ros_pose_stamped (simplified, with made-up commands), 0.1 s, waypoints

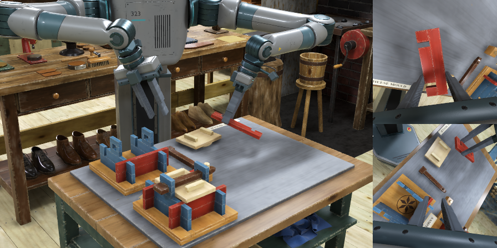R 605 -70 203, 1 39 -92, 53 78 33, 36. L 474 198 108, 0 -38 -93, 85 -49 20, 59. Base. Camera 1962 -328 740, -89 23 -38, 24 97 1
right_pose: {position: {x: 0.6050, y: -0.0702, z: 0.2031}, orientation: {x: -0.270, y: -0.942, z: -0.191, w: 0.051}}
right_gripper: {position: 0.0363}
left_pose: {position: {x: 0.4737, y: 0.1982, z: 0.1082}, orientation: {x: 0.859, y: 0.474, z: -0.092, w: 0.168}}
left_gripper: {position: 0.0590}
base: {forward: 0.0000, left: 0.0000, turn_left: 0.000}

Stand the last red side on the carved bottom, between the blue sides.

right_pose: {position: {x: 0.5486, y: -0.0175, z: 0.2214}, orientation: {x: -0.081, y: -0.941, z: -0.328, w: 0.027}}
left_pose: {position: {x: 0.4729, y: 0.1554, z: 0.1279}, orientation: {x: 0.931, y: 0.209, z: -0.064, w: 0.293}}
left_gripper: {position: 0.0490}
